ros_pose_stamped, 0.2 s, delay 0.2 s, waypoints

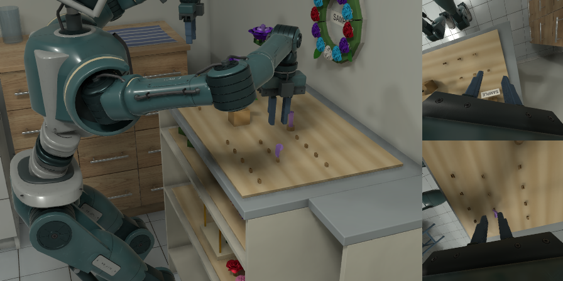R 467 -251 120, -5 1 -100, 99 -14 -5, 22. L 445 323 179, 1 -1 -100, 54 84 0, 41. Base. Camera -158 -1390 713, 32 83 -45, 93 -37 -2
right_pose: {position: {x: 0.4666, y: -0.2513, z: 0.1200}, orientation: {x: -0.755, y: -0.655, z: 0.015, w: 0.021}}
right_gripper: {position: 0.0225}
left_pose: {position: {x: 0.4448, y: 0.3234, z: 0.1794}, orientation: {x: 0.282, y: 0.960, z: -0.002, w: 0.004}}
left_gripper: {position: 0.0410}
base: {forward: 0.0000, left: 0.0000, turn_left: 0.000}

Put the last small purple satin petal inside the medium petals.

right_pose: {position: {x: 0.4648, y: -0.2721, z: 0.0780}, orientation: {x: -0.726, y: -0.687, z: 0.018, w: 0.025}}
left_pose: {position: {x: 0.4443, y: 0.3238, z: 0.1797}, orientation: {x: 0.282, y: 0.960, z: -0.002, w: 0.004}}
base: {forward: -0.0004, left: 0.0000, turn_left: 0.000}
